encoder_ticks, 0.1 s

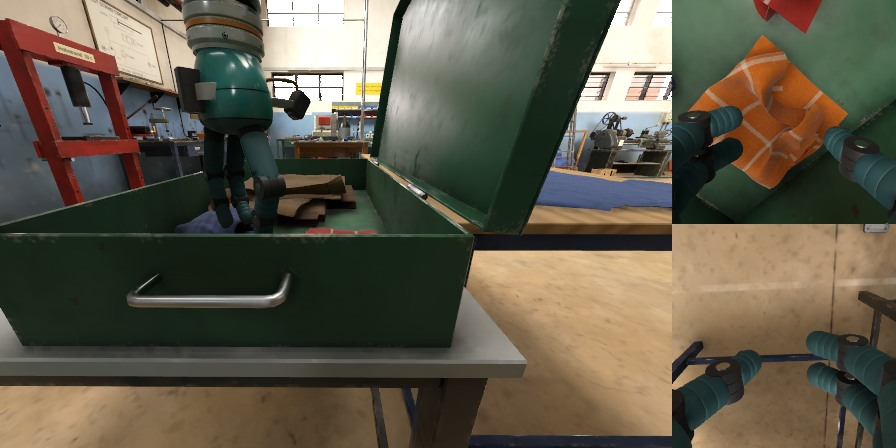R joints 93 140 -98 136 95 -56 -76, 242 -480 39, 1 0 -100, 0 100 0, 29, tips 0 -23 145, 12 22 147, -12 23 146. L joints 122 59 -87 119 -82 79 -53, 427 93 88, 0 2 -100, -74 -67 -1, 52, tips 0 35 146, 12 -34 147, -12 -35 147. Torso joints 368. Base. Head 0 20. Camera 186 0 171, 94 0 -34, 0 -100 0
3109,3642,930,3597,3124,1412,1188,29,0,-23,145,12,22,147,-12,23,146,3438,2723,1056,3402,1113,2950,1445,52,0,35,146,12,-34,147,-12,-35,147,368,0,0,2048,2047,2276

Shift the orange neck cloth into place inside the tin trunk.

3110,3642,930,3597,3124,1412,1188,29,0,-23,146,12,23,147,-12,22,146,3436,2730,1054,3405,1110,2949,1538,48,0,33,146,12,-32,146,-12,-32,147,368,0,0,2048,2046,2276
